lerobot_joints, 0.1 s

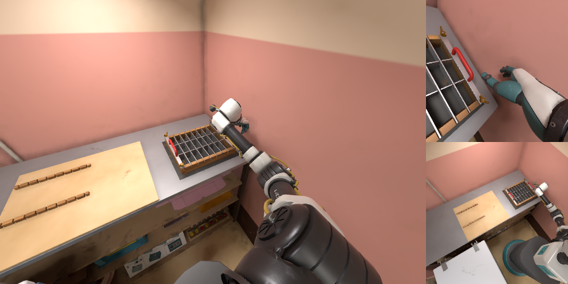R joints 24 50 87 11 -99 65, 431 -625 146, -4 -2 -100, 20 -98 2, 44, tips 69 67 103, 26 126 112, 6 127 123, -10 67 115, -24 49 92. Torso joints 358. Base. Head -45 38. Camera 66 -68 630, 53 -56 -64, -71 -70 2
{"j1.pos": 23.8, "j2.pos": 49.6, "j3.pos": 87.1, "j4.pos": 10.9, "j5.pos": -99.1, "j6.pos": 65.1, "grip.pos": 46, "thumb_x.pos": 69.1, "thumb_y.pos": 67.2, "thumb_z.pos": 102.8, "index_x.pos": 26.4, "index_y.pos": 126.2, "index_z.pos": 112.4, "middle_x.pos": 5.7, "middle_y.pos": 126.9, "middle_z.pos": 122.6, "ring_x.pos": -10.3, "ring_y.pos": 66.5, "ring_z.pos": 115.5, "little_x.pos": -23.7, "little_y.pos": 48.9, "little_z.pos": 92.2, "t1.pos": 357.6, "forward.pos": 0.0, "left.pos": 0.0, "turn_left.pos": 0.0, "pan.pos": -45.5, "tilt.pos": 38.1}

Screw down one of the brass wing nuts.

{"j1.pos": 23.8, "j2.pos": 49.7, "j3.pos": 87.0, "j4.pos": 10.9, "j5.pos": -99.1, "j6.pos": 65.1, "grip.pos": 29, "thumb_x.pos": 57.6, "thumb_y.pos": 103.3, "thumb_z.pos": 74.4, "index_x.pos": 26.3, "index_y.pos": 139.8, "index_z.pos": 100.9, "middle_x.pos": 4.1, "middle_y.pos": 152.1, "middle_z.pos": 103.8, "ring_x.pos": -16.5, "ring_y.pos": 138.7, "ring_z.pos": 103.5, "little_x.pos": -41.4, "little_y.pos": 117.6, "little_z.pos": 90.4, "t1.pos": 357.7, "forward.pos": 0.2, "left.pos": -0.1, "turn_left.pos": 0.0, "pan.pos": -45.5, "tilt.pos": 38.1}
